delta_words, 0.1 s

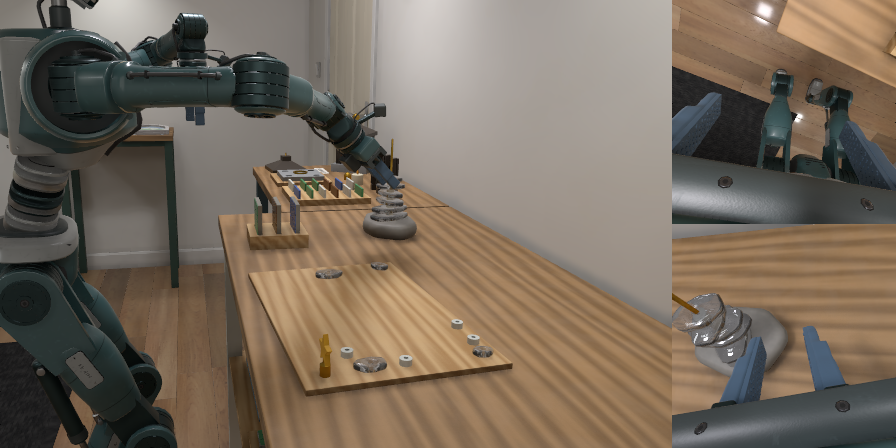R 115 243 1323, 64 71 30, 43 0 -90, 36. L -336 136 1519, 0 100 0, 40 0 -92, 110. Base. Camera 387, 0 25 97, 100 -2 0

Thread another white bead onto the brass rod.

R right 9 down 11 near 55 cw 6 close 10 L right 0 B500500500
